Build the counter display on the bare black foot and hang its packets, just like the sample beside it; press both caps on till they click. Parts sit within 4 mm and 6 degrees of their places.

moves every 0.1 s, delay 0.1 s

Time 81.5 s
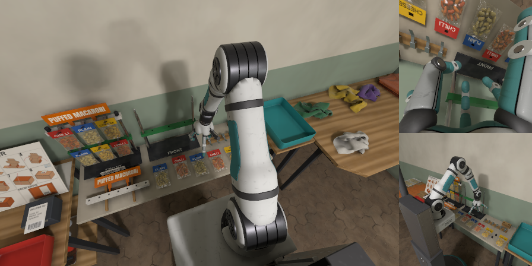C553 R505702398487599511403486518050t500473647i613464629m527536647r484522647l387463629e522555334

R551512517501491500500m493490500
R551512517501490500500m493490500
R551512516502490501500t500503499m499499499r501498499
R551512516502491501500t500500499m496495500r500500499
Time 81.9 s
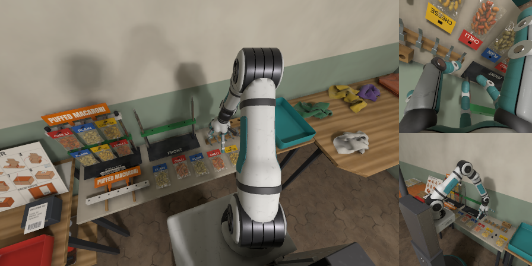C553 R530709406484598511401484501040t500473647i613464629m518525647r484521647l387463629e538563342

R551512517501491501500t500499500
R550512519501491500500t500499500r499501500
R549512522502491500500
R547512525502491501500
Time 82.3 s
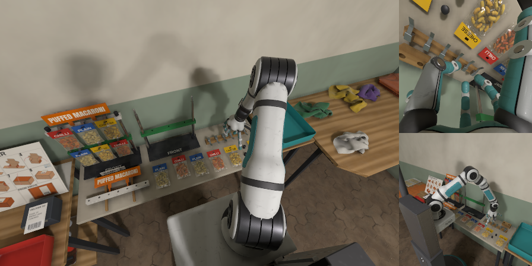C553 R551714416481598510402482487038t500473646i613464629m516522647r484521646l387463629e551573347

R544512528502491501500
R541511532502491501500
R537510535502491500500
R532510536501492500500
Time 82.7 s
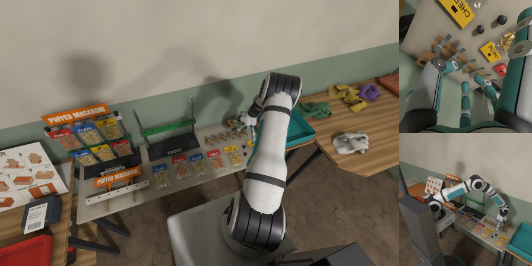C553 R567719428478597509405481475038t500473646i613464629m516522647r484521646l387463629e559585351

R524513531501494500500
R515517524502496500500
R507516515502498500500
R501513507
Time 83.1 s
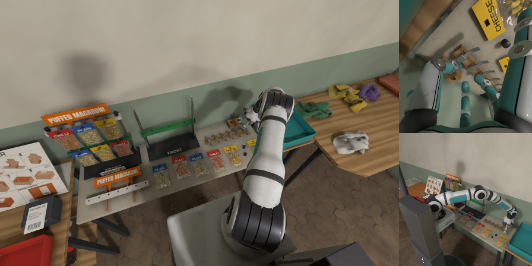C553 R576726440477597508408480466038t500473646i613464629m516522647r484521646l387463629e564606355

R498507503
hold
hold
hold
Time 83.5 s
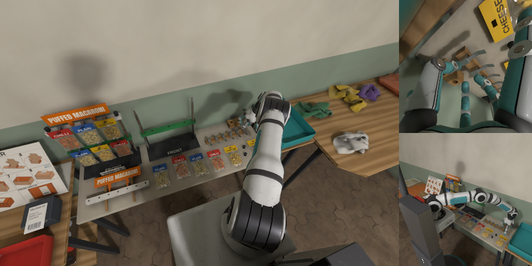C553 R576729442477597508408481466038t500473646i613464629m516522647r484521646l387463629e564612356

hold
hold
R499498498
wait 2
R499499499
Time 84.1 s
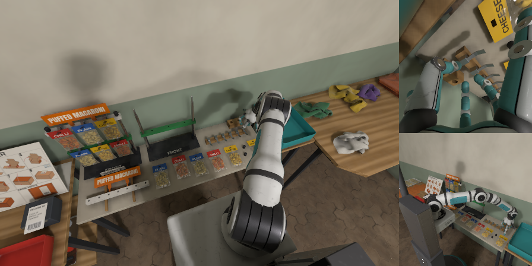C553 R576729442477597508408481466038t500473646i613464629m516522647r484521646l387463629e564611356

hold
Rm499498499r501500500
Rt500502500m498497499r501499500
Rt500512495i497501503m493490495r507491496l503501503
Rt500502500i500499500m500499500r501498500l500500499
Rt500507497i498500501m496495497r504494497l502500501
